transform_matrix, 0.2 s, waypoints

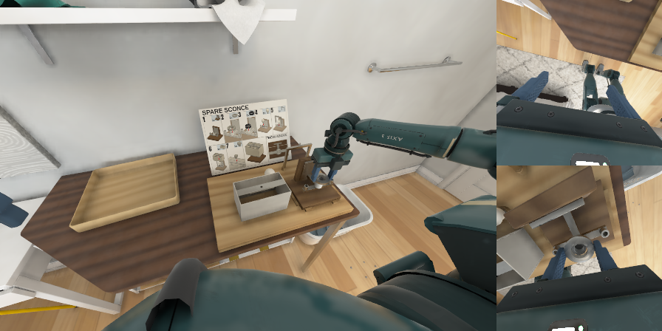R 421 -410 133, 0 1 -100, -19 -98 -1, 53. L 311 292 378, 0 0 -100, 0 -100 0, 110. Base. Camera 108 -26 574, 70 -23 -68, -31 -95 0
right matrix: 0.982 -0.191 0.003 0.421 -0.191 -0.982 0.005 -0.410 0.002 -0.005 -1.000 0.133; gripper: 0.053
left matrix: 1.000 0.000 0.000 0.311 0.000 -1.000 0.000 0.292 0.000 0.000 -1.000 0.378; gripper: 0.110
base: 0.000 0.000 0.000

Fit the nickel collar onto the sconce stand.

right matrix: 0.982 -0.191 0.003 0.422 -0.191 -0.982 0.006 -0.411 0.001 -0.006 -1.000 0.132; gripper: 0.043
left matrix: 1.000 0.001 0.000 0.311 0.001 -1.000 0.000 0.292 0.000 0.000 -1.000 0.378
base: -0.001 0.000 0.000
